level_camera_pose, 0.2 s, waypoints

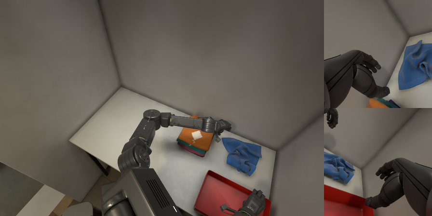R 388 857 166, 37 87 33, 65 -50 58, 55, tips 12 6 104, 18 73 106, 3 73 105, -10 73 102, -23 75 92. L 359 891 527, 23 97 11, -87 26 -42, 44, tips 12 -11 104, 18 -68 105, 3 -68 105, -10 -69 102, -23 -70 92. Base. Camera 1069, -1 78 62, 100 1 0
R597714291537587533565450558055t500500500i500500500m500500500r500500500l500500500 L590723382523597511413526458044t500500500i500500500m500500500r500500500l500500500 B500500500

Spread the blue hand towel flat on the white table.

L590723381523597511413526458044m500501500r500499500l500499500 B500500501
